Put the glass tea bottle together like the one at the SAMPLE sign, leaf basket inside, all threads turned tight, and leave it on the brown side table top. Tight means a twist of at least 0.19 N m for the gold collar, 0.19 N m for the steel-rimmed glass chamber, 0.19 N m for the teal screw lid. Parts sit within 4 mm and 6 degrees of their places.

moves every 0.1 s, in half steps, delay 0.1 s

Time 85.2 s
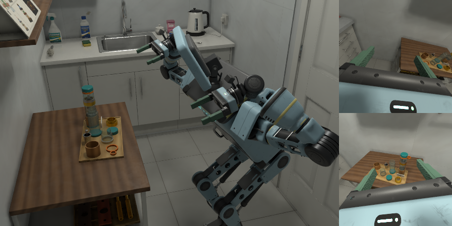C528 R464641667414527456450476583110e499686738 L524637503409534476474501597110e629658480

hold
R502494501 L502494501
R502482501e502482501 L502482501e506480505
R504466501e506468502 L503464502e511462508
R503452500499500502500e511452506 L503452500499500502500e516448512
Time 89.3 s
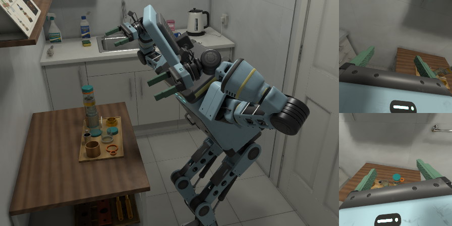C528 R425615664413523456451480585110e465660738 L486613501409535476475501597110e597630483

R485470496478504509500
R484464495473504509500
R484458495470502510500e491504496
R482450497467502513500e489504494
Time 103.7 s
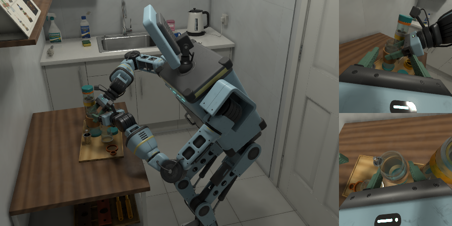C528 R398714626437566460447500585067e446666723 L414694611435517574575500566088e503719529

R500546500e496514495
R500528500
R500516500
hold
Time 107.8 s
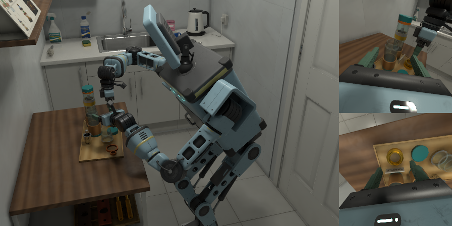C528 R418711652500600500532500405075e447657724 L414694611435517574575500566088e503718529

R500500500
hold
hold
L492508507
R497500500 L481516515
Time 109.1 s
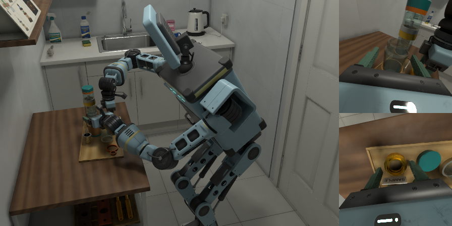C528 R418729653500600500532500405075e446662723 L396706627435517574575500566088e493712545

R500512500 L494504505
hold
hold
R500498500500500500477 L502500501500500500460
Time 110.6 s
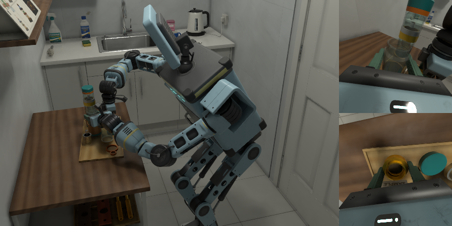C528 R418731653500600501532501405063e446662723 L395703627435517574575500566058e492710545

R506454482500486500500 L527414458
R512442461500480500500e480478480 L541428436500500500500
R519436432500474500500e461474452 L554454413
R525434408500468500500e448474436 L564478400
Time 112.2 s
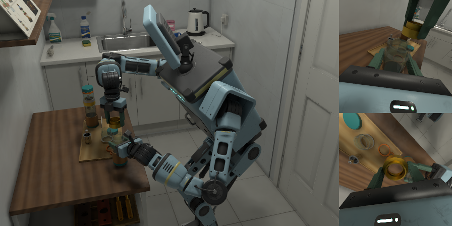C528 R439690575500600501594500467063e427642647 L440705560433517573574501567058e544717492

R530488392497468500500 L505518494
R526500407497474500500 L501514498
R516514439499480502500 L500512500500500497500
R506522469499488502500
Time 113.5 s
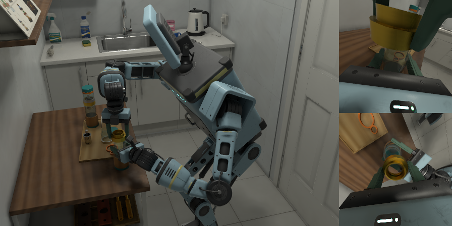C528 R444692553500600504600500493063e434644627 L441707559433516573574500568057e546718493

R500518520510500500500
R500514513
R500510507
R499506504
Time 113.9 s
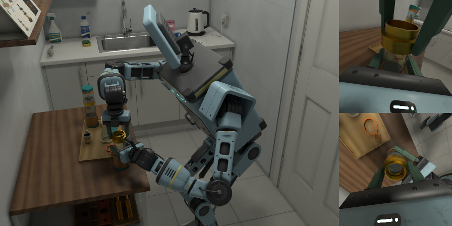C528 R444695556500600508600501493063e433645628 L441707559433516573574500568057e546718493

R501504506
R500502507
hold
R499502502494500501500
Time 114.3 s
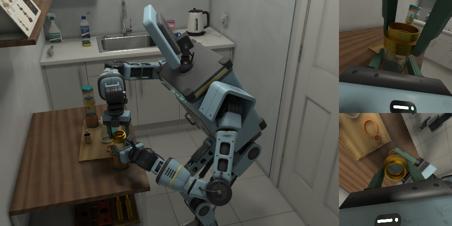C528 R444696557500600508600501493063e432646629 L441707559433516573574500568057e546718493

R500504500489500502500
R500508500487500500500
R500512497491500498500
R500510497
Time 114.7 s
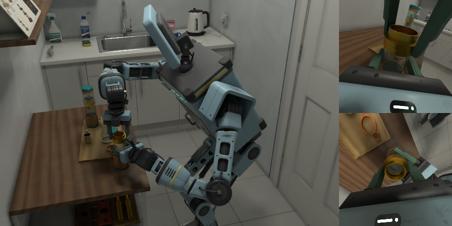C528 R445697557500600500600500493063e430647633 L441708559433516573574500567058e546718493

R498506499499500502500
hold
hold
hold
R498504499500548500500
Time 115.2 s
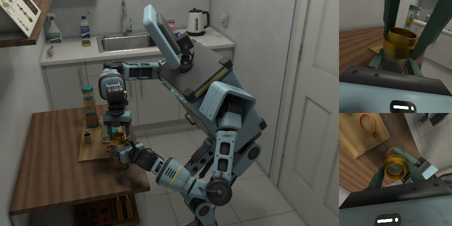C528 R444698557499600500600501493063e430648633 L441708559433516573574500568057e546718493

R500506497500598500500e501492498
R500506497500618500500
R501506498500618500500
R500506500500618500500e503488500
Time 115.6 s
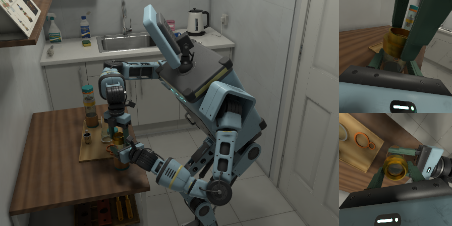C528 R444698557499600500574501433063e431646633 L441708559433516573574500568057e546718493

R500506500498618499500
R501506498498618499500
R501506498500618497500
R501506498500620497500e503488500
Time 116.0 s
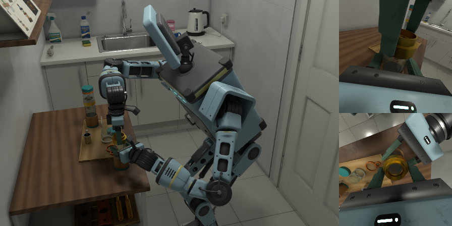C528 R444698558499600501496501400063e431643633 L441708559433516573574500568057e546718492

R501506498498620499500
R501506498500618500500
R501506498498618499500
R501506498498618499500e504482501
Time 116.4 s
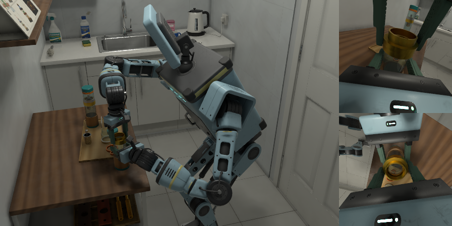C528 R444698558499600501421500439063e432640633 L441708559433516573574500568057e546718493

R501506498500618497500
R502506497500620497500
R502506497500620497500
R502506497500618497500
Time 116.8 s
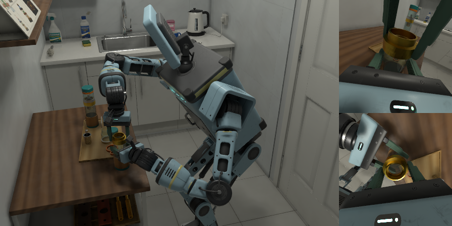C528 R444698558500600501402500522063e433636633 L440708559433516573574499568057e546718492

R502506497500618497500e507482498
R502506497498618499500
R501506496498618499500
R501506496497618498500e510478497
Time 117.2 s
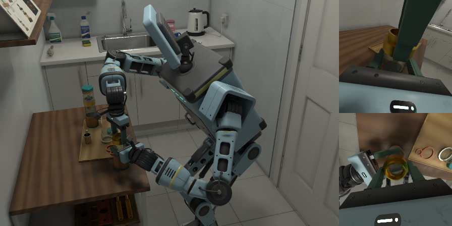C528 R444698558499600501454499589063e435632633 L441708559433516573574500568057e546718493

R501506496497618498500
R501506496498620499500
R501506496497612500510
R500506497497570500509
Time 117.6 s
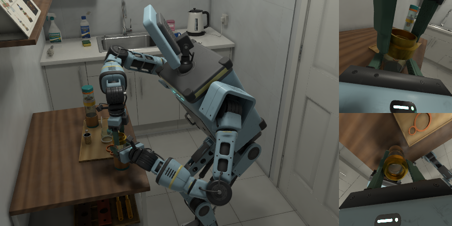C528 R445698558500600500538500593063e437627632 L441708559433516573574500568057e546718493

R500504497498526499500
hold
R500500500500492500500
R500500500499450502500
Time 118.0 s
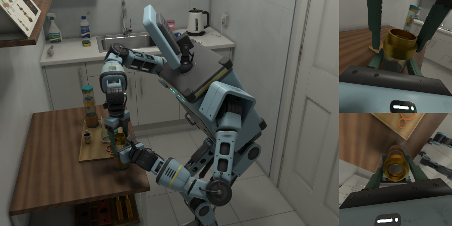C528 R445699557500600499556500583072e437627632 L441708559433516573574500568057e546718492

R500500500500406503500
R500500500502386501500
R500500500502382501500e490520503
R498500499500382500500
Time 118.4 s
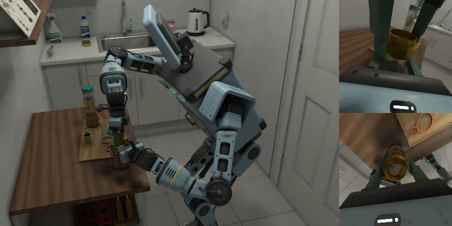C528 R445699557500600500491500600072e435631633 L441708559433516573574500568057e546718492

R500500500500382500500
R498502499500382503500
R500502500500382503500
R500500500502382501500e495514504
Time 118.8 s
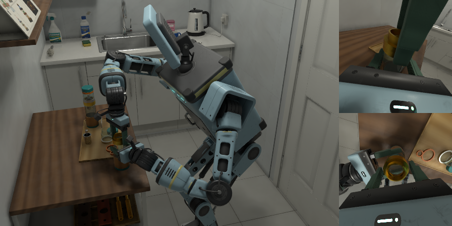C528 R445699557499600500418500557072e433636633 L441708559433516573574500568057e546718493

R500500500500380500500
R498502499500380500500
R498502499502382501500
R500500500500382503500
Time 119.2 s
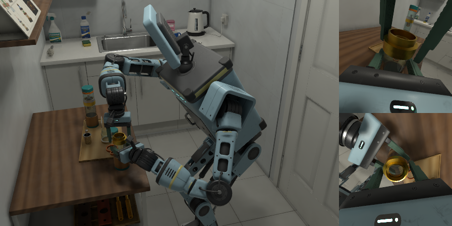C528 R444699557500600500404500472072e432640633 L441708559433516573574500568057e546718493

R501500498500382500500e498508499
R500500500500382500500
R500500500502382501500
R500502500502382501500
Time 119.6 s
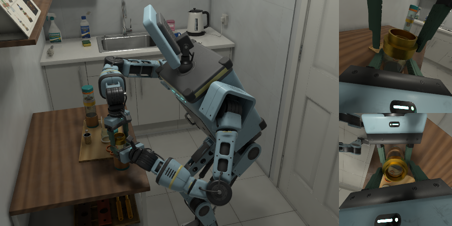C528 R445699557500600500461500408072e431643633 L441708559433516573574500568057e546718493

R498500499502382501500
R498500499500380500500
R500502500500388500500
R500500500500430500500e500500500
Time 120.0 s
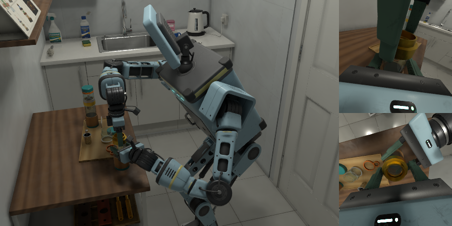C528 R445699557500600500546500411072e430646633 L441708559433516573574500568057e546718493

hold
hold
R500502500500500500500
R498500499500500500480
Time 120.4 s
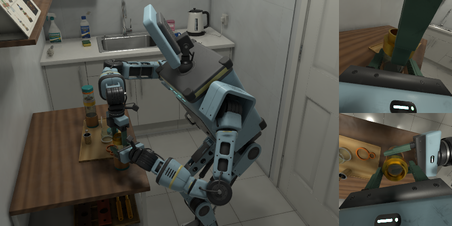C528 R445699557500600500563500422072e431646633 L441708559433516573574500568057e546718493

hold
R500498500500508500500
R501500498500546500500
R501500498500590500500
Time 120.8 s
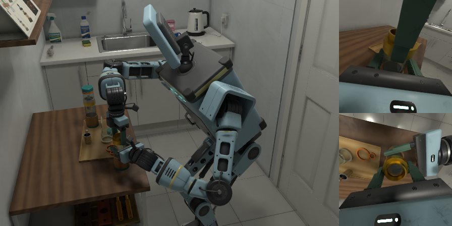C528 R444699557499600500552501414063e431645633 L441708559433516573574500568057e546718493

R501500498500610500500
R501500498498614499500
R501500498498614499500e503482502
R501500498498614499500
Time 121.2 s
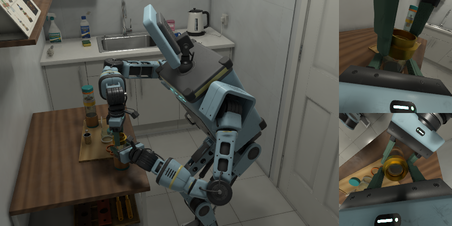C528 R444699557499600501471500404063e431643633 L441708559433516573574500568057e546718493

R501500498498614499500
R501500498498614499500
R501500498498614499500
R501500498498614499500e504482501
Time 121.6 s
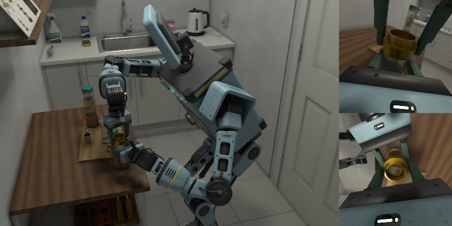C528 R444699558499600501409499458063e432640633 L441708559433516573574500568057e546718493

R501500498498614499500
R501500496498614499500
R501500496498614499500
R500500497497614498500e507476500
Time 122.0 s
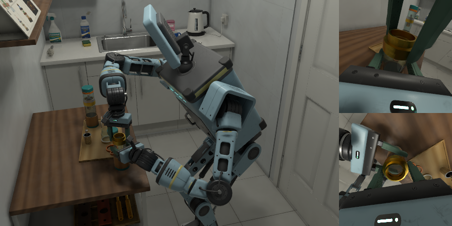C528 R444699558499600501409499541063e433636633 L441708559433516573574499568057e546718493

R500500497497614498500
R501498496497614498500
R501498496498614499500
R500498497497610498500
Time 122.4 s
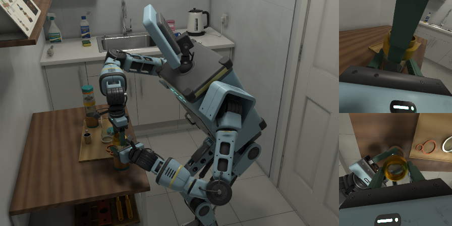C528 R445700558499600501470499595063e435632632 L441708559433516573574499568057e546718493

R500498497496598499500
R500498497497582500500
R500498497497562500500
R500498497497546500500
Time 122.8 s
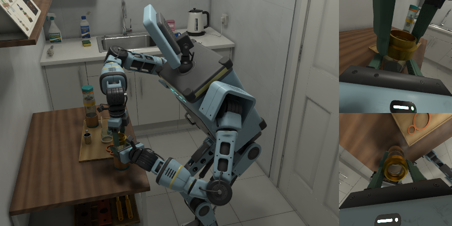C528 R445700558500600501531499595063e436629632 L441708559434516573574500567057e546718493

R500498497497534500500
R500498497497524500500
hold
hold
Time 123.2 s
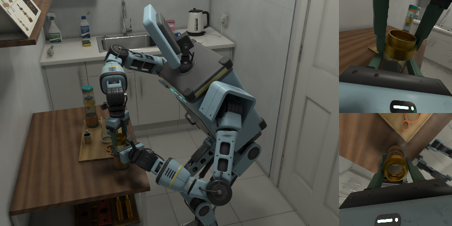C528 R445700558500600501546499589063e437628632 L441708559434516573574500567057e546718493

hold
R498498499497502500511
hold
R498500499
hold
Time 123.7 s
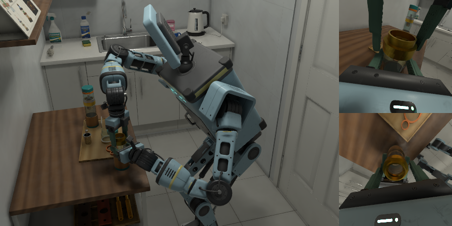C528 R445699557500600500547500588074e437628632 L441708559433516573574500567057e546718493

R500494500499498502500
R498480499496492505500e508480503
R492468504493484510500e505472519
R484462518490476513500
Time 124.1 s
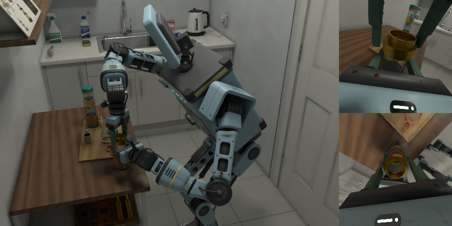C528 R444696557496600497542505591074e437624634 L441708559433516573574500568057e546718492

R465466539488468519500
R444480563486460525500
R429494579486452532490
R422506589487448537500e475512629
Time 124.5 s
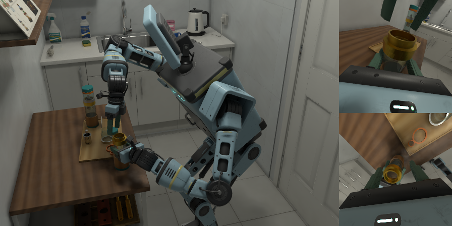C528 R433691570481597483511519598065e433620654 L441708559433516573574500568057e546718492

R422516592488448542484e476536637
R421522593492450544500e487542636
R421524591495452546482e498550634
R421526588498454549500e505568635
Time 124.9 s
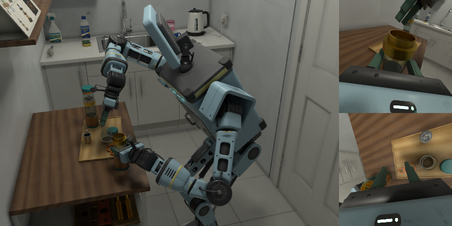C528 R416695590461585465467522592035e430629683 L441708559433516573574500568057e546718492

R425530586501458548495
R432528576500464546500
R446526557501472538500
R463520535502482527500
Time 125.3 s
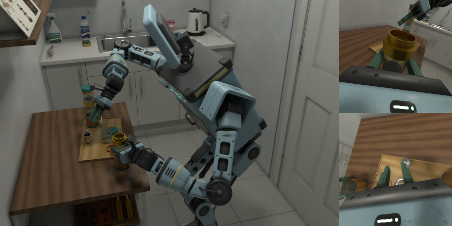C528 R402701606447570453438506578030e435643706 L441708559433517573574500568057e546718492

R478512516502490514500
R489506504501496506500
R497502500
hold
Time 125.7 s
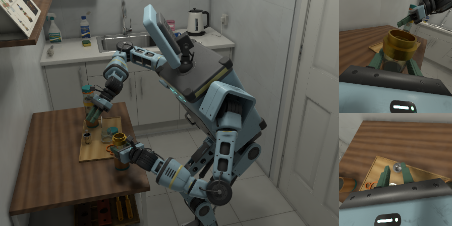C528 R400703608445567451434502575030e436645709 L441708559433516573574500568057e546718492

hold
hold
R494512495502500501500e494498488
R487528490e489500482
R481544483502500501500
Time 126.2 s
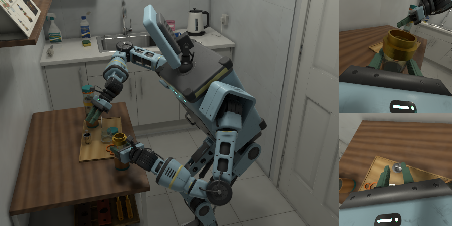C528 R398705607444567451434501575030e435645707 L441708559433516573574500568057e546718492

R477552480
R481542483
R487528490
R494514495
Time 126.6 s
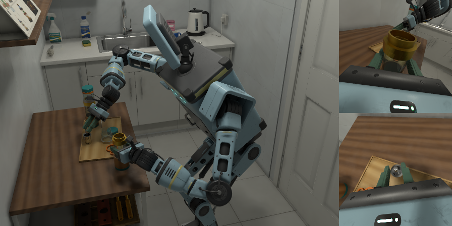C528 R395714604444567451434500575030e432650702 L441708559433516573574500568057e546718492

hold
hold
R500502500500500500477
hold
hold
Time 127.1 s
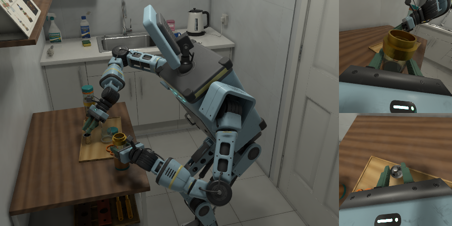C528 R394715603444567451434500575024e432650702 L441708559433516573574500568057e546718492

hold
hold
hold
R500486500
R502470497500496500504
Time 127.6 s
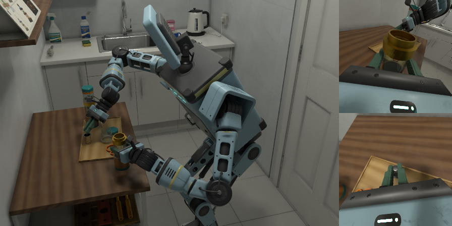C528 R394715603444567451434500575012e432650702 L441708559433516573574500568057e546718492

R514450488501490498500e508460503
R528434476504486498500
R546424460504482498500
R562422444501480498500e499466479
